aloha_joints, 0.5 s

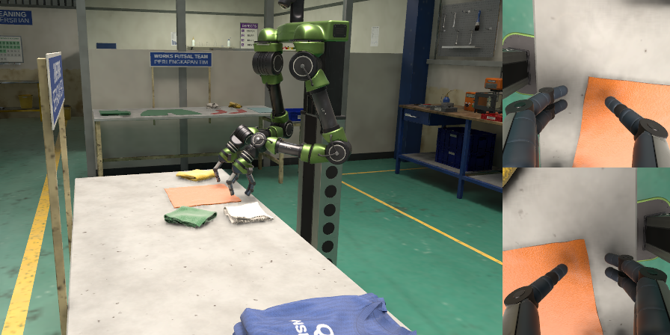R joints -36 -29 128 -31 -65 -133, 325 -112 838, 8 0 -100, -99 10 -8, 54, tips 0 -36 145, 12 35 147, -12 35 146. L joints -36 -30 128 -30 -64 -135, 323 113 838, 8 0 -100, 99 7 8, 54, tips 0 36 145, 12 -35 147, -12 -35 147. Torso joints 646. Base. Camera 934 2051 1441, -31 -92 -23, -95 32 1
[-0.631, -0.521, 2.235, -0.520, -1.118, -2.356, 0.43, 0.000, 0.036, 0.145, 0.012, -0.035, 0.147, -0.012, -0.035, 0.147, -0.637, -0.513, 2.229, -0.537, -1.135, -2.322, 0.43, 0.000, -0.036, 0.145, 0.012, 0.035, 0.147, -0.012, 0.035, 0.146, 0.646, 0.000, 0.000, 0.000]

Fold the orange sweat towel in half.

[-0.520, -0.402, 2.287, -0.383, -1.240, -2.585, 0.43, 0.000, 0.036, 0.145, 0.012, -0.035, 0.146, -0.012, -0.035, 0.146, -0.507, -0.406, 2.288, -0.387, -1.236, -2.577, 0.43, 0.000, -0.036, 0.145, 0.012, 0.035, 0.147, -0.012, 0.035, 0.146, 0.646, 0.000, 0.000, 0.000]
